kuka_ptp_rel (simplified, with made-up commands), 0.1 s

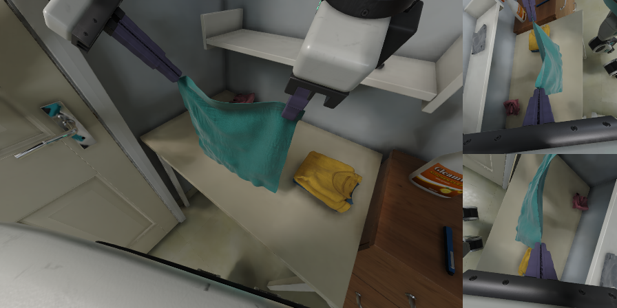R joints 122 20 -78 111 99 -99 14, 399 -24 1135, 45 5 -89, 88 -21 43, 2. L joints 99 67 -60 106 114 -88 -61, 452 227 1152, 33 -51 -79, -86 18 -48, 1. Torso joints 321. Base. Head 14 49. Camera 146 19 1287, 64 16 -75, 25 -97 0

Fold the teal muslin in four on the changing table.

R: PTP_REL {A1 1.45, A2 -1.43, A3 -0.85, A4 -0.61, A5 1.23, A6 -0.65, A7 0.39}
R: GRIP(0.0)
L: PTP_REL {A1 -0.54, A2 1.03, A3 0.03, A4 0.71, A5 0.72, A6 0.15, A7 -0.28}
L: GRIP(0.0)
